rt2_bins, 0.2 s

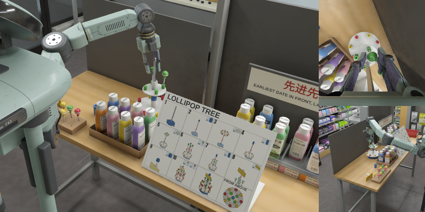R 826 -67 225, 11 -13 -99, 83 -54 16, 31. Base. Camera -383 -745 946, 74 39 -55, 49 -87 4

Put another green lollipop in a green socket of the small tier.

0 127 129 142 128 128 128 190 128 128 128
